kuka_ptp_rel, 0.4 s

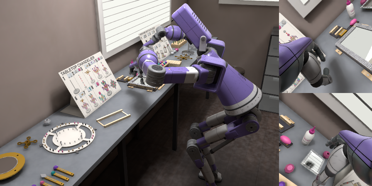R joints 138 75 -87 105 74 -72 38, 565 -361 133, 0 0 -100, 100 -10 0, 96, tips 15 -12 123, 21 104 125, 4 106 126, -12 107 121. L joints 137 42 -89 114 73 -68 48, 540 50 122, 1 0 -100, -87 49 -1, 11, tips 17 -28 107, 18 -65 108, 7 -43 74, -10 -40 66. Torso joints 255. Base. Camera 76 1629 827, 25 -86 -45, -97 -26 -3

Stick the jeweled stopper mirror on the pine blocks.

R: PTP_REL {A1 -0.91, A2 -0.20, A3 -7.06, A4 -0.94, A5 -3.78, A6 6.37, A7 3.99}
L: PTP_REL {A1 2.17, A2 18.24, A3 1.74, A4 6.25, A5 12.71, A6 2.84, A7 -20.86}
SET_torso({t1 -2.5})
